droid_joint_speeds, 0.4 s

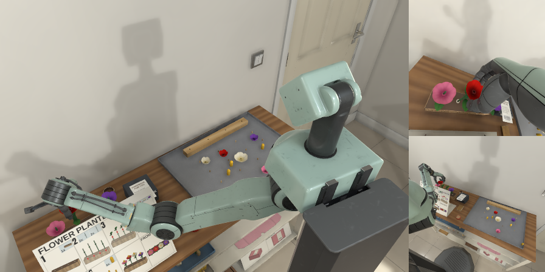R joints -62 54 62 -34 -97 55, 527 605 210, 1 0 -100, 100 -6 1, 53, tips 20 18 149, 31 90 150, 8 91 150, -13 49 78. Torso joints 635. Base. Camera -337 438 1215, 68 -30 -67, -41 -91 -1

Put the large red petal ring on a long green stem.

[0.01, -0.03, -0.01, 0.01, 0.03, 0.01, 0.55, 0.000, 0.000, 0.000, 0.000, 0.000, 0.000, 0.000, 0.000, 0.000, 0.000, 0.000, 0.000, 0.000, 0.000, 0.000, 0.000]
